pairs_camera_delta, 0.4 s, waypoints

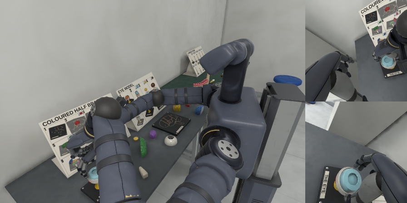R -248 297 776, 4 88 47, -85 28 -45, 69, tips 15 5 124, 24 88 125, 6 89 125, -10 40 66, -21 40 59. L -198 176 574, 4 88 47, 94 13 -32, 72, tips 15 12 123, 15 -105 124, 6 -44 75, -10 -40 66, -22 -39 59. Base. Camera 730, -4 -88 -47

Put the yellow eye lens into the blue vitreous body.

R: position x=+4 y=-72 z=+38 rotation rx=+0.1 ry=+0.4 rz=+0.3 grip=-1 thumb thumb_x=+0 thumb_y=+0 thumb_z=+0 index index_x=+0 index_y=+0 index_z=+0 middle middle_x=+0 middle_y=+1 middle_z=+0 ring ring_x=+0 ring_y=+0 ring_z=+0 little little_x=+0 little_y=+0 little_z=+0 | L: position x=+9 y=+2 z=+48 rotation rx=+0.3 ry=+4.6 rz=+2.4 grip=-25 thumb thumb_x=+0 thumb_y=-16 thumb_z=+0 index index_x=+0 index_y=+23 index_z=-10 middle middle_x=+0 middle_y=+0 middle_z=-1 ring ring_x=+0 ring_y=+0 ring_z=+0 little little_x=+0 little_y=+0 little_z=+0 | base forward=+0 left=+0 turn_left=+0.0
